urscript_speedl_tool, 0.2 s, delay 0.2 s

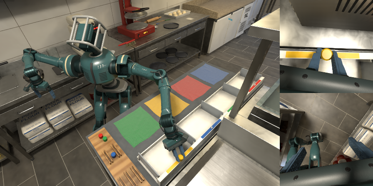R -740 692 832, 0 100 0, -98 0 18, 110. L 139 794 386, 28 82 -50, -87 0 -49, 27. Base. Camera 876, -6 65 75, 100 9 0

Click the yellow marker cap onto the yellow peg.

speedl(in_tool([0.000, 0.000, 0.000, 0.00, 0.00, 0.00]), a=5) # right
rq_move(0) # right
speedl(in_tool([-0.009, 0.000, 0.011, 0.00, 0.00, 0.00]), a=5) # left
rq_move(254) # left
set_base([0.000, 0.000, 0.00])
